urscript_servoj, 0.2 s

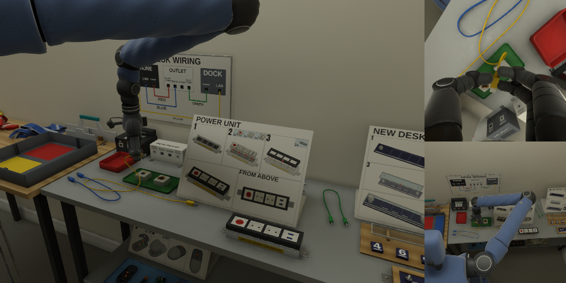R joints 95 41 -114 124 -68 -11 129, 607 -177 115, 5 4 -100, 75 65 6, 6, tips 0 -15 158, 15 13 159, -15 14 160. Torso joints 789. Base. Camera -196 -862 593, 84 39 -38, 42 -91 0
servoj([1.6649, 0.7213, -1.9918, 2.1571, -1.1881, -0.1836, 2.2466])
rq_move(244)
set_thumb([0.000, -0.015, 0.158])
set_index([0.015, 0.013, 0.159])
set_middle([-0.015, 0.014, 0.160])
set_torso([0.789])
set_base([0.000, 0.000, 0.0000])

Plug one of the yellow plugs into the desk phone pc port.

servoj([1.6530, 0.6338, -1.9724, 2.0921, -1.1706, -0.1632, 2.1517])
rq_move(255)
set_thumb([0.000, -0.003, 0.150])
set_index([0.015, 0.003, 0.154])
set_middle([-0.015, 0.003, 0.154])
set_torso([0.790])
set_base([0.000, 0.000, 0.0005])
